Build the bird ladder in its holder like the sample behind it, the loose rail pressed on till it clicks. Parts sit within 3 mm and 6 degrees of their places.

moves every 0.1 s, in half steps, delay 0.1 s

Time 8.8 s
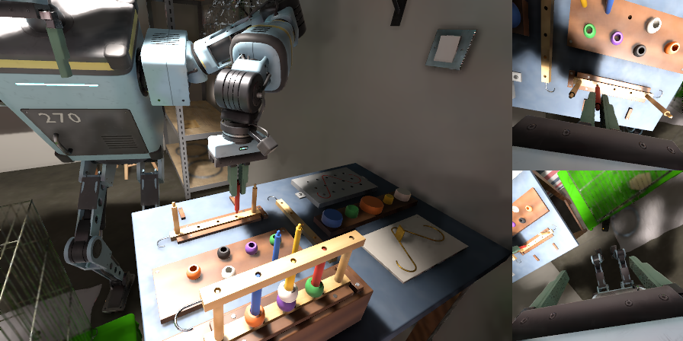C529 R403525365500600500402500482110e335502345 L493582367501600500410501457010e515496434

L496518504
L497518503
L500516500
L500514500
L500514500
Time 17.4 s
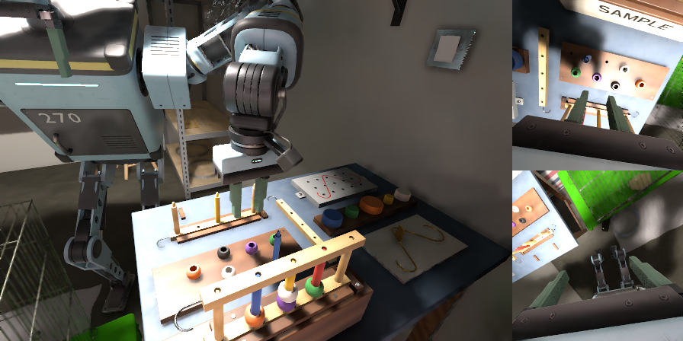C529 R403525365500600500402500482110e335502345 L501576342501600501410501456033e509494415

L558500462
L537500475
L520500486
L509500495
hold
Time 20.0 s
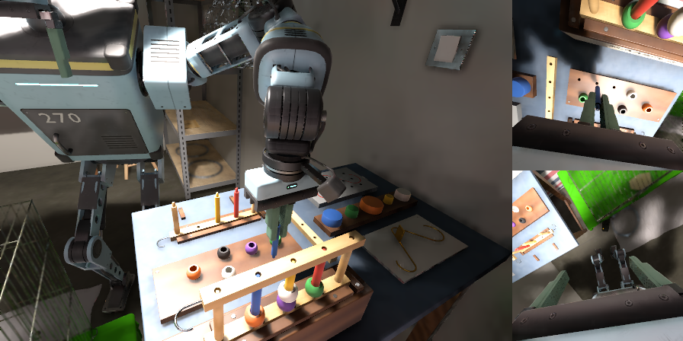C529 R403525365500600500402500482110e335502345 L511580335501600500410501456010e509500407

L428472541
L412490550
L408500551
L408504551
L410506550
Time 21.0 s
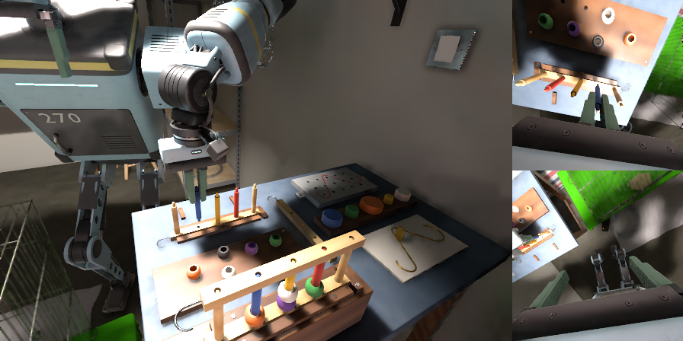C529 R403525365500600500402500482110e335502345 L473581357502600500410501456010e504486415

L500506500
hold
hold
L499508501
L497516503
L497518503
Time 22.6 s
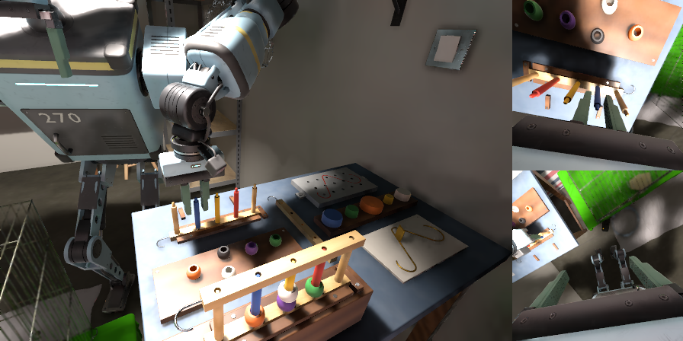C529 R403525365500600500402500482110e335502345 L472587357501600500410501456024e505489411

L501494499
L503484494
L509474480
L519468459
L534474451
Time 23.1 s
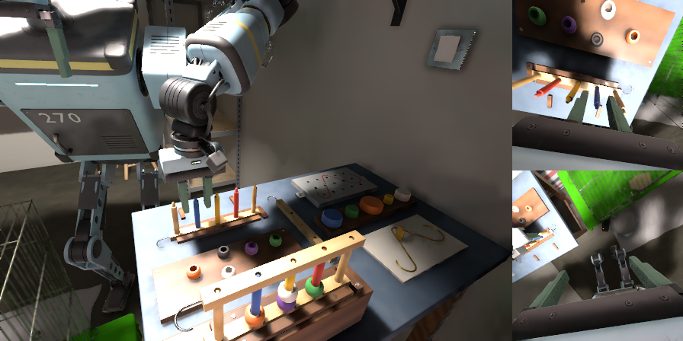C529 R403525365500600500402500482110e335502345 L473584355501600500410501456034e505489412

L552486456
L573500472
L588516488
L596526500
L599526503
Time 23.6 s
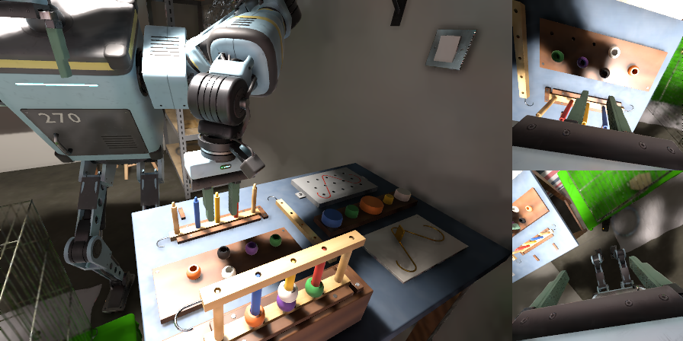C529 R403525365500600500402500482110e335502345 L489582346501600500410501456034e508493413

L592526504
L579524502
L559522502
L537518501
L517512500
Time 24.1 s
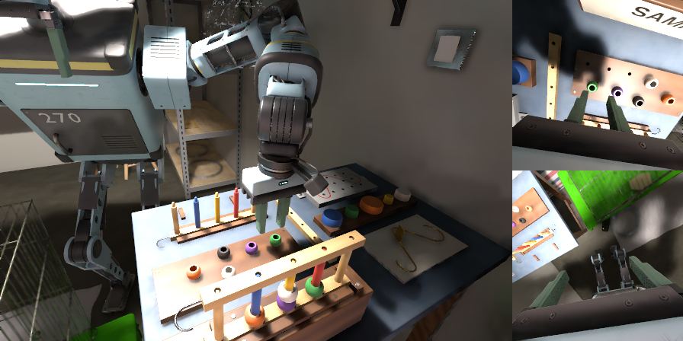C529 R403525365500600500402500482110e335502345 L512588347501600500410501456034e514502417

hold
hold
hold
hold
L499518499
L499536499
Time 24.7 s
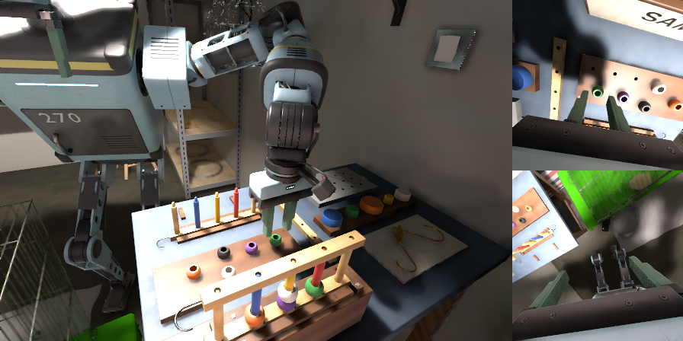C529 R403525365500600500402500482110e335502345 L514590347501600500410501456034e515503417

L500540500
L500532500
L500518500
hold
hold
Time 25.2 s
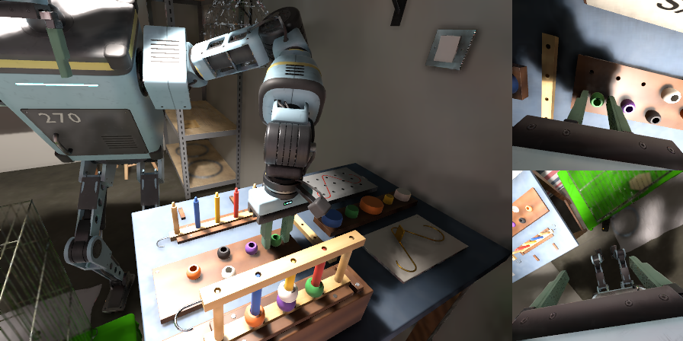C529 R403525365500600500402500482110e335502345 L514598347501600500410501456034e515506414

L500498500500500500487
hold
hold
hold
L500498500
L500484500
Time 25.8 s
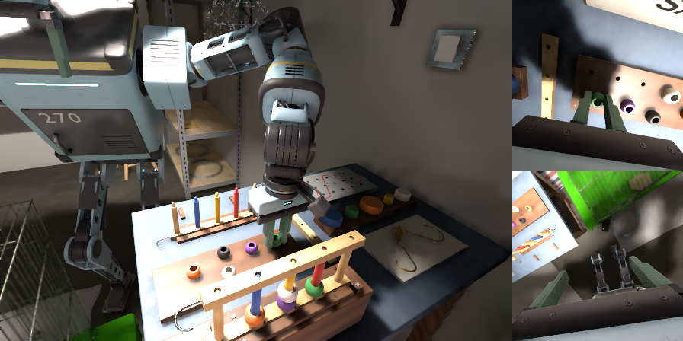C529 R403525365500600500402500482110e335502345 L514598347501600500410501456023e515506414

L499466501
L496440504
L491420508
L475414523
L456426541500502500500e500468555
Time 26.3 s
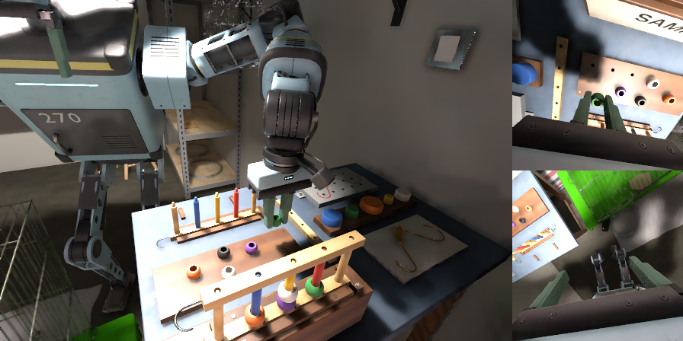C529 R403525365500600500402500482110e335502345 L513586348501600500410501456023e515502419

L439454561e503476561
L429482570500500500500
L435500565
L446508551
L467512532
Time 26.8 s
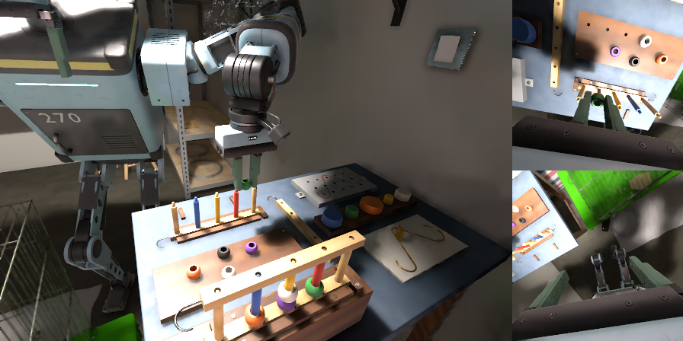C529 R403525365500600500402500482110e335502345 L496575364502600499410501457023e516497434

L485512514
L496508504
L499504501
hold
hold
hold
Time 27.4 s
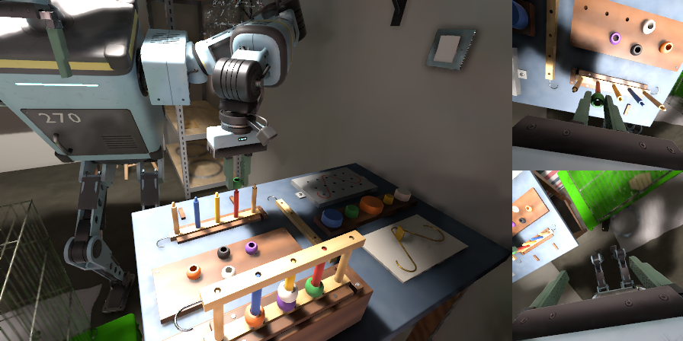C529 R403525365500600500402500482110e335502345 L493577367502600499410501457023e517498436

L500504500
L499510499
L499512499
L499510499
L500508500
L500508500
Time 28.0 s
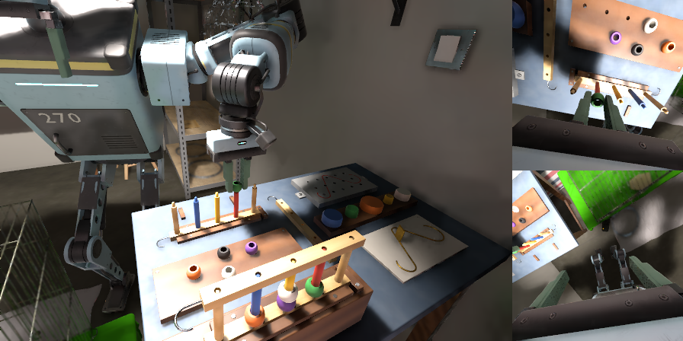C529 R403525365500600500402500482110e335502345 L492579367502600500410501457023e517498435

L500510500
L500510500
L500506500
hold
hold
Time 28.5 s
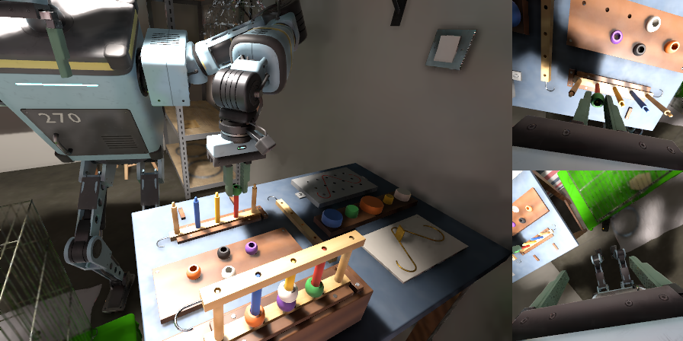C529 R403525365500600500402500482110e335502345 L492582367502600500410501457023e517499435

L500512500
L500528500
L500546500
L500556500
L500554500
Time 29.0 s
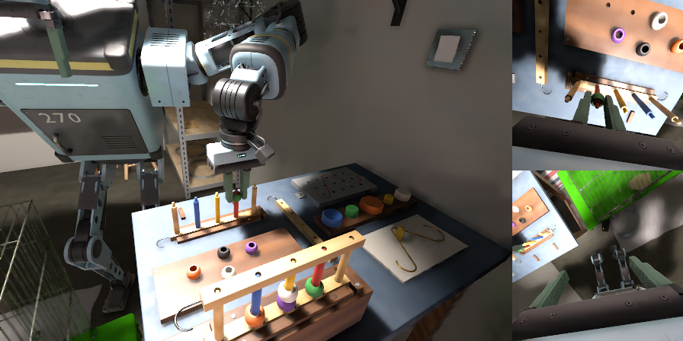C529 R403525365500600500402500482110e335502345 L492588367502600499410501457023e517500432

L500544500
L500530500
L500518500
L501508499
hold
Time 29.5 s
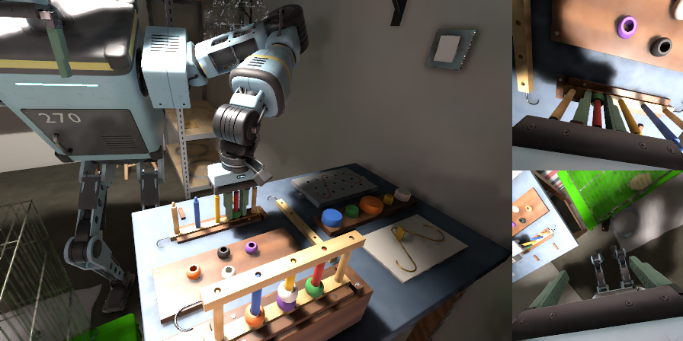C529 R403525365500600500402500482110e335502345 L492598367502600500410501457023e518503428

hold
hold
L500500500501500501510
hold
hold
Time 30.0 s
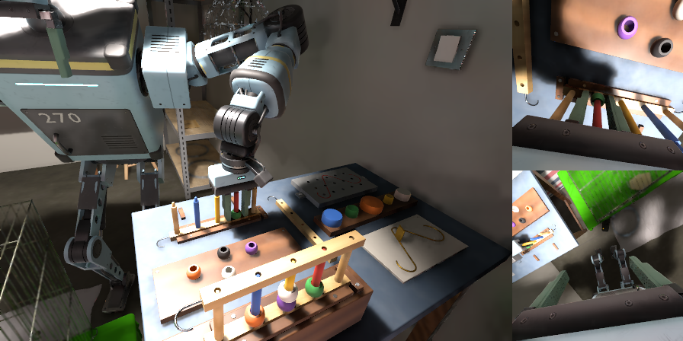C529 R403525365500600500402500482110e335502345 L493598367501600500410501457033e518503428

hold
L500494500
L502484496
L508474482
L518464461
L527466438
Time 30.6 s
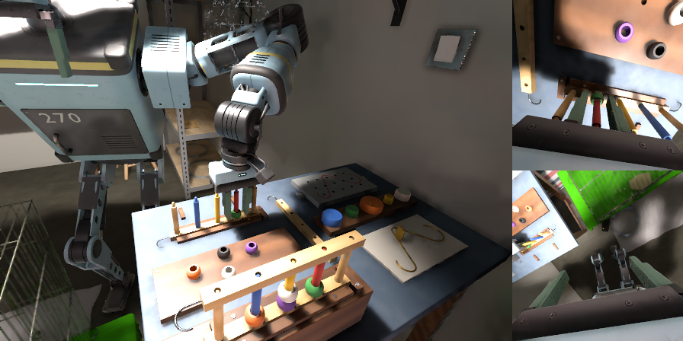C529 R403525365500600500402500482110e335502345 L493595365501600500410501457033e517502428

L530472422
L528484419
L522494424
L514502442
L509508466
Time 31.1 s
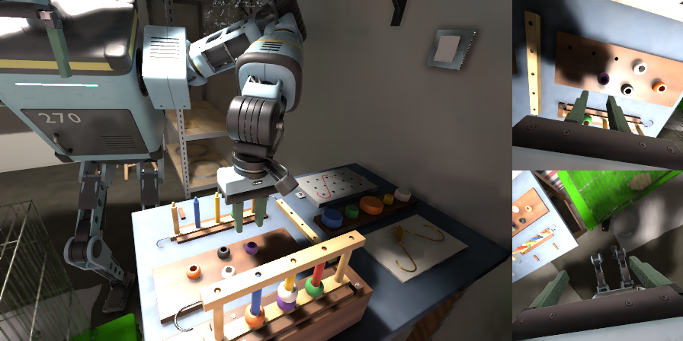C529 R403525365500600500402500482110e335502345 L500589346501600501410501457033e512500414

L505508485
hold
hold
L500500500
hold
L500510500
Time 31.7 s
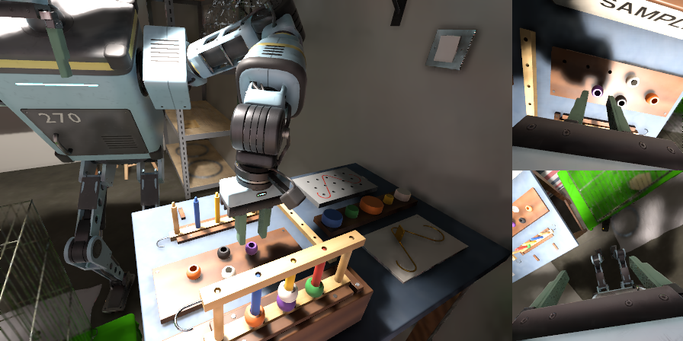C529 R403525365500600500402500482110e335502345 L501590341501600500410501457033e511501410

L501528499
L501538499
L501534499
L500524500
hold
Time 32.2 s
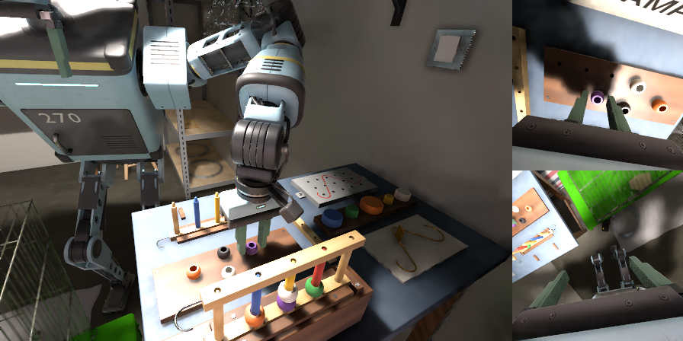C529 R403525365500600500402500482110e335502345 L502597341501600500410501457033e511504407

hold
hold
L500500500499500499488
hold
hold
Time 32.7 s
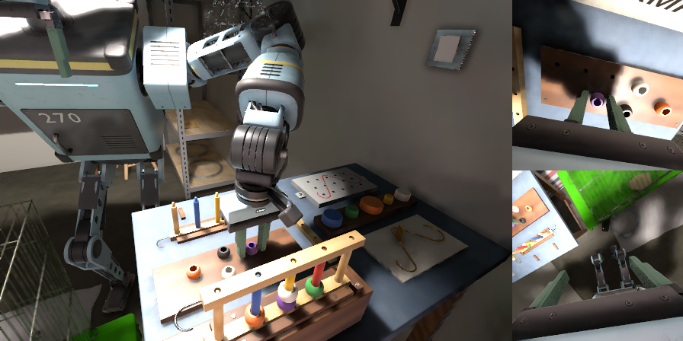C529 R403525365500600500402500482110e335502345 L502598341501600500410501457028e511504407

hold
L500492500
L500476500
L499454501
L496428504
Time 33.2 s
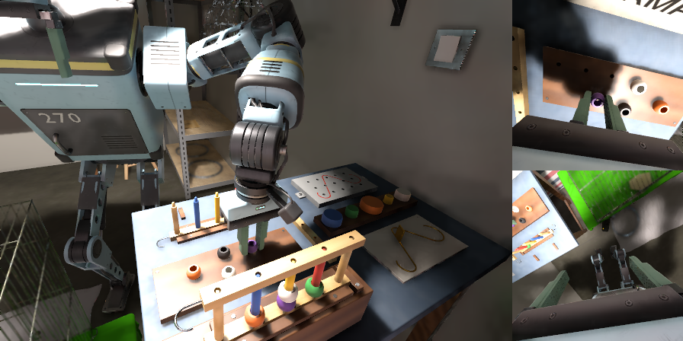C529 R403525365500600500402500482110e335502345 L502596341502600500410501457024e511503408

L485416517
L469418535
L452438554
L439468569
L437492571
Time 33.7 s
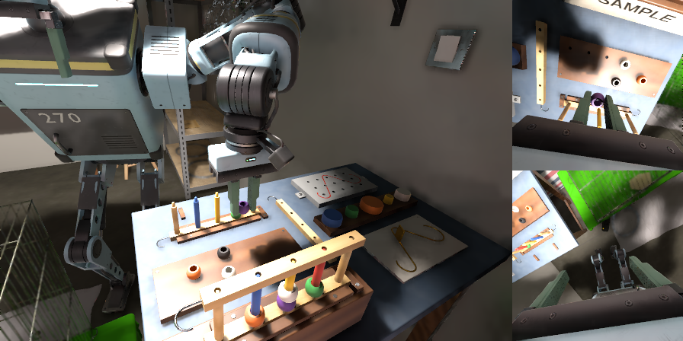C529 R403525365500600500402500482110e335502345 L497577346502600499410501457024e511495419

L445504564
L459508544
L478512523
L491510508
hold
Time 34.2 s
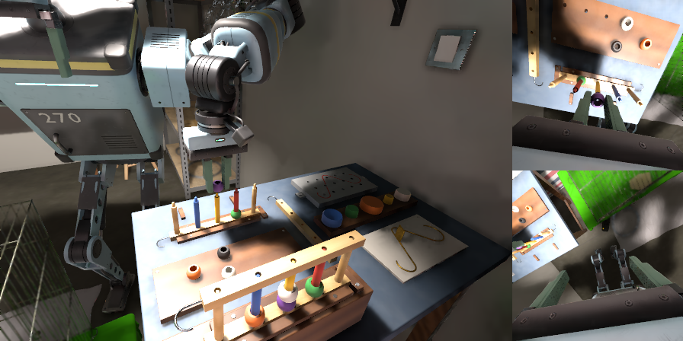C529 R403525365500600500402500482110e335502345 L483577362502600499410501457024e513493427

L500502500
hold
hold
L500502500
L500508500
L500510500501498501500
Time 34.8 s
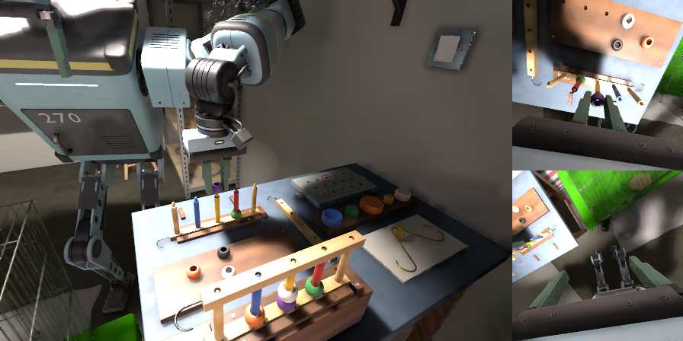C529 R403525365500600500402500482110e335502345 L482578362502600499410501457024e513494427

L500510500
L500510500500500500500
L500510500
L500510500
L500510500
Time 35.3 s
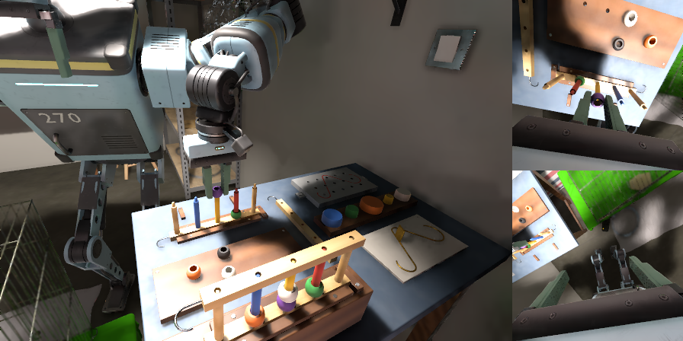C529 R403525365500600500402500482110e335502345 L482581362501600500410501456024e513494426

L500508500
hold
hold
L500514500
L500528500
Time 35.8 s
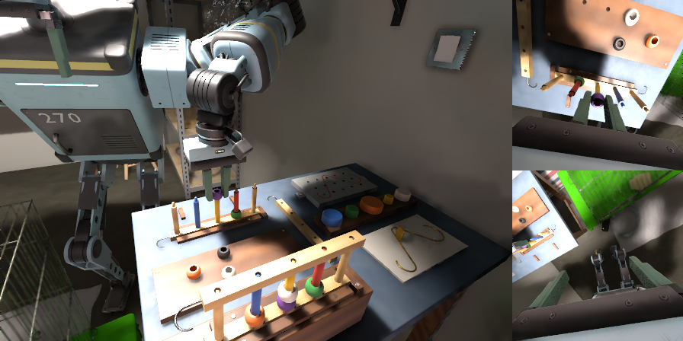C529 R403525365500600500402500482110e335502345 L482582362501600500410501456024e513495425

L500544500
L500556500
L500554500
L500544500
L500530500
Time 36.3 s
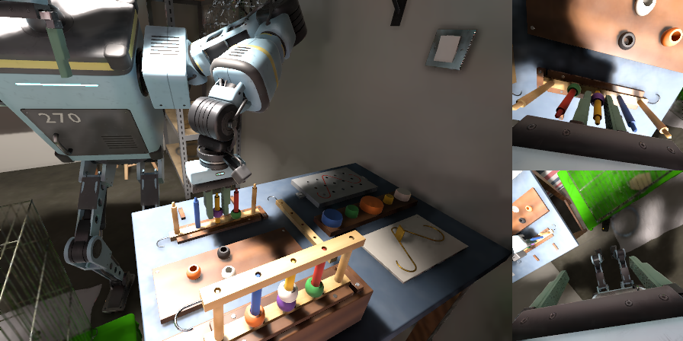C529 R403525365500600500402500482110e335502345 L482595362501600500410501456024e513498419

L500518500
L500508500
hold
hold
L500500500500500500510
hold
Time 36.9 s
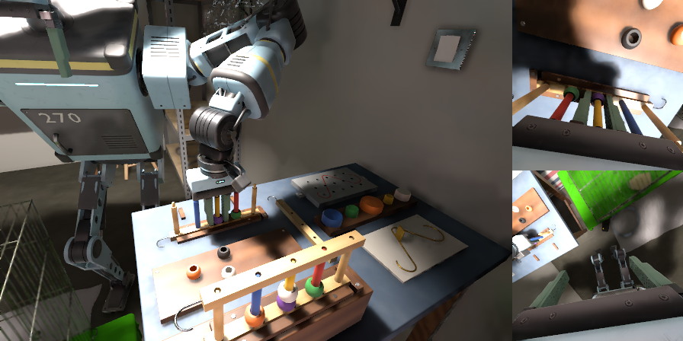C529 R403525365500600500402500482110e335502345 L482598362501600500410501456024e513500417

hold
hold
hold
L502490496
L504478490
L515468472
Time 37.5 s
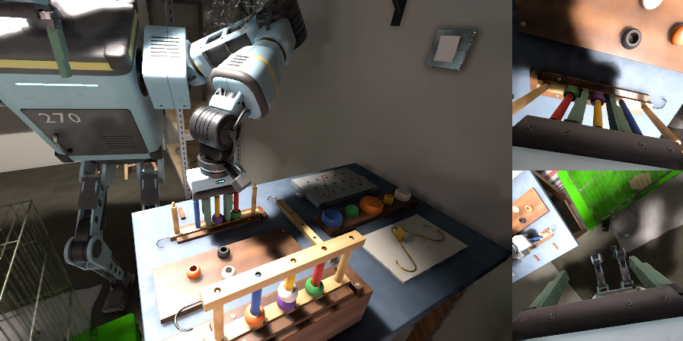C529 R403525365500600500402500482110e335502345 L482598362501600500410501456034e513499417

L521464450
L513470430
L498478416
L480486412
L466494411e465514426
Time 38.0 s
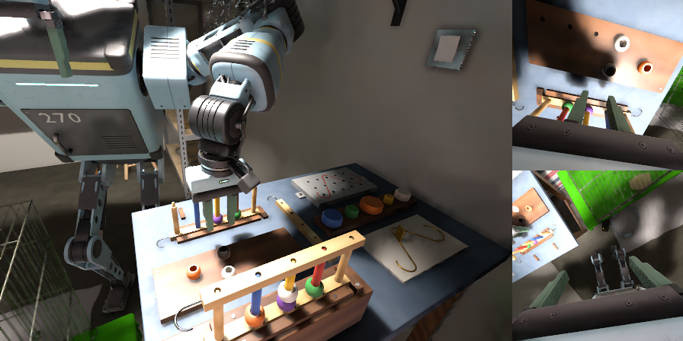C529 R403525365500600500402500482110e335502345 L485590350501600500410501456034e509497410

L462500420e476534434
L469504433e483540447
L480508456e490532466
L488510476e496524482
hold
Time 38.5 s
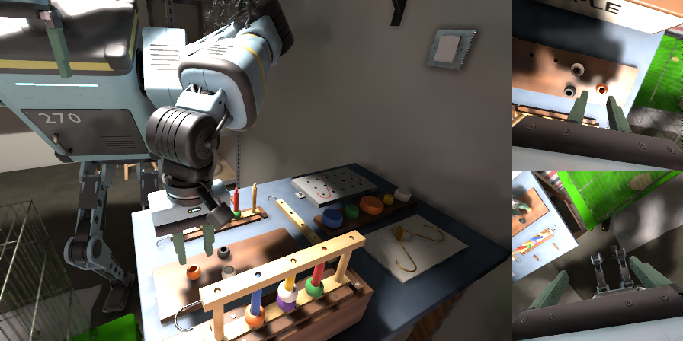C529 R403525364500600500402500482110e335502345 L477590328501600500410501456034e502504394

L500502497
hold
hold
L500516500
L499534499
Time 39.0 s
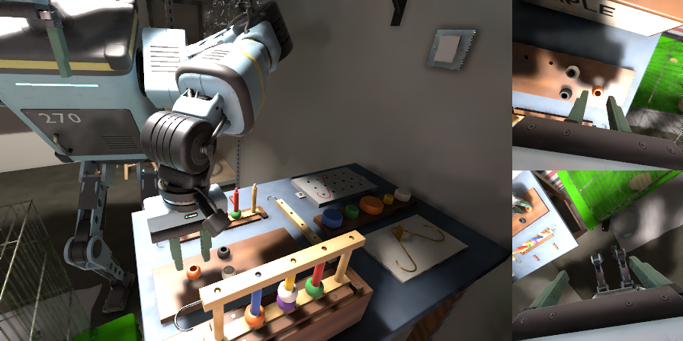C529 R403525365500600500402500482110e335502345 L476590326501600500410501456034e502506393

L501538499e504526493
L501530499e511530500
L500518500
hold
hold
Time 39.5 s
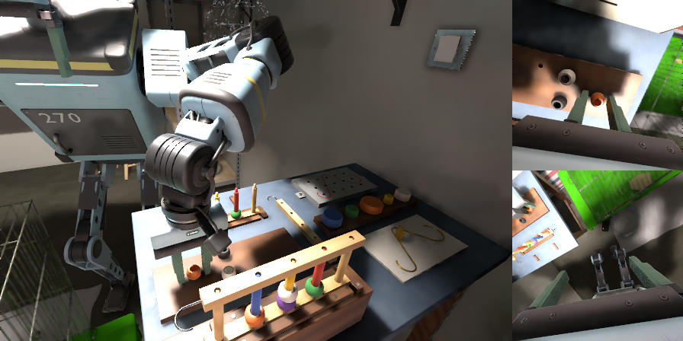C529 R403525365500600500402500482110e335501345 L476598326501600500410501456034e503511391

hold
L500500500499500501487
hold
L500498500500500500500
hold
L500498500
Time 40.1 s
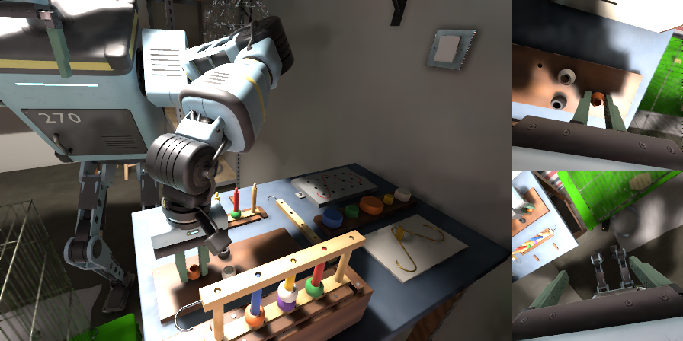C529 R403525365500600500402500482110e335502345 L476598326501600499410500456024e503511391

L500488500
L501474501
L500452503
L500434506
L497420520
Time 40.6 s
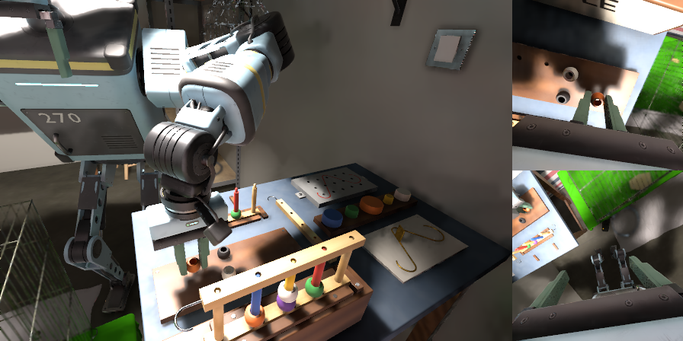C529 R403525365500600500402500482110e335502345 L476592326501600499410501456024e504509393

L493420537
L491442561
L491468580
L491488589e535500566
L489498590e532512560
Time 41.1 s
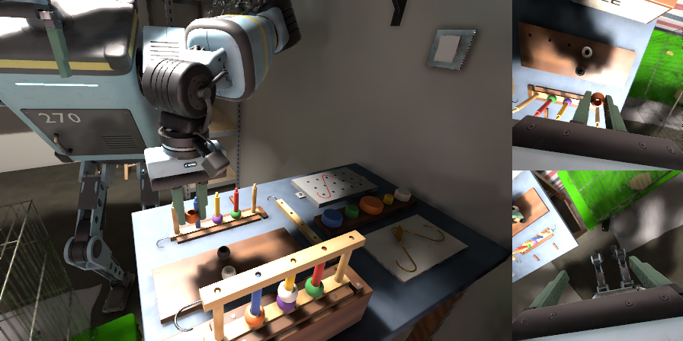C529 R403525365500600500402500482110e335502345 L474575339501600499410500456024e509501406

L490504576e527514552
L492508555
L496510531
L500512514
hold
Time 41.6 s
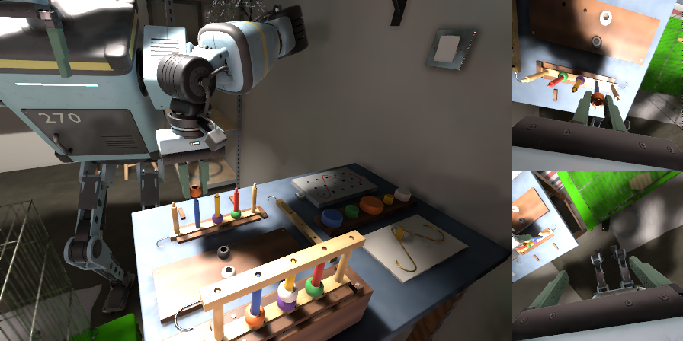C529 R403525365500600500402500482110e335502345 L472576357501600499410500456024e515504418

L500502500501500499500
hold
hold
hold
L500504500
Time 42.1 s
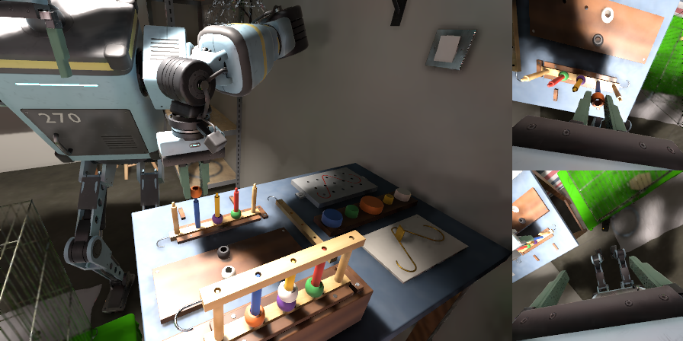C529 R403525365500600500402500482110e335502345 L472577357502600500410501456024e515504418

L497510500
L497512500
L500512500
L500510500
L500510500
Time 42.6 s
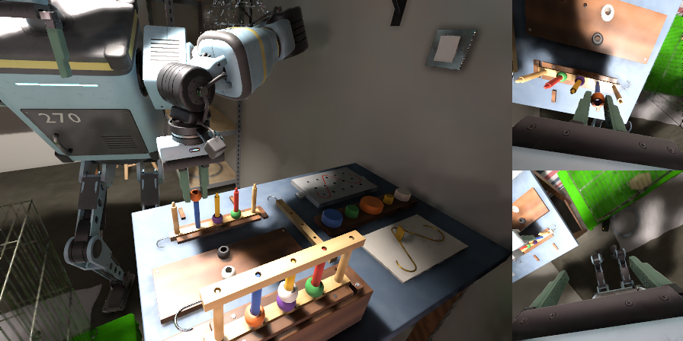C529 R403525365500600500402500482110e335502345 L472580357502600500410501456024e515504417

L500508500
L500508500
L500506500
L500504500
hold
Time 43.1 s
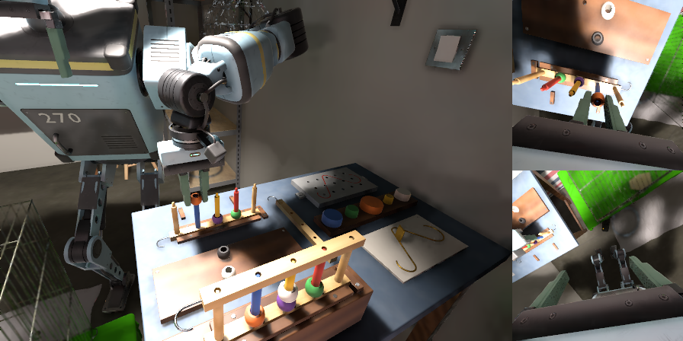C529 R403525365500600500402500482110e335502345 L472582357502600500410501456024e515505417

hold
L500502500
L500512500
L500526500
L500544500
L500556500
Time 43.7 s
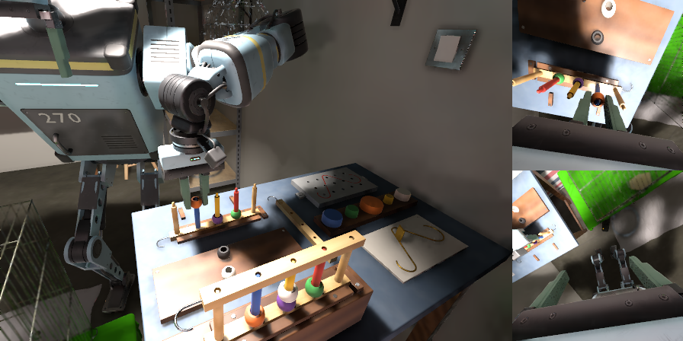C529 R403525365500600500402500482110e335502345 L472585357502600500410501456024e515506416

L501554501
L500544500
L500530500
L500518500
L500508500
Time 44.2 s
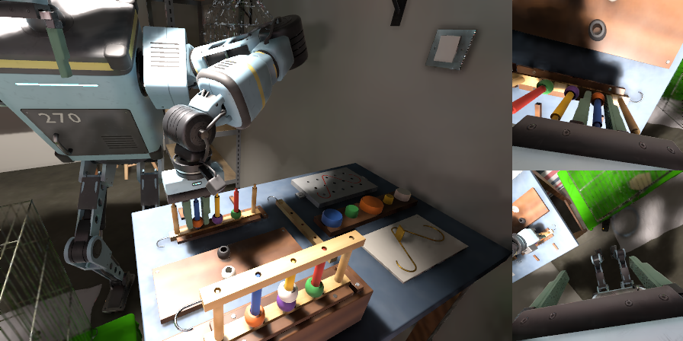C529 R403525365500600500402500482110e335502345 L472597357502600500410501456024e515509411

hold
hold
L500500500499500501510
hold
L500500500500500500500
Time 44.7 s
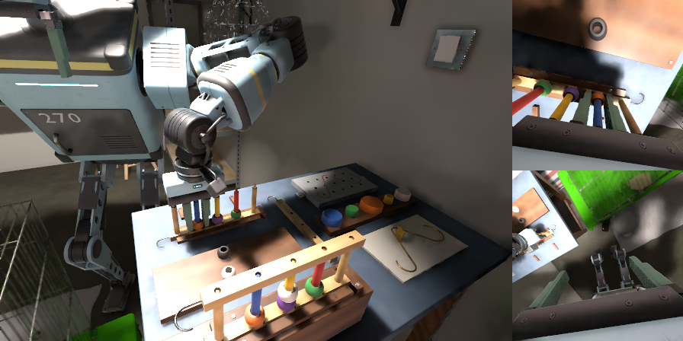C529 R403525365500600500402500482110e335502345 L472598357501600499410501456031e515510411

hold
L501494499
L502484496
L507474485e500498503
L518468464
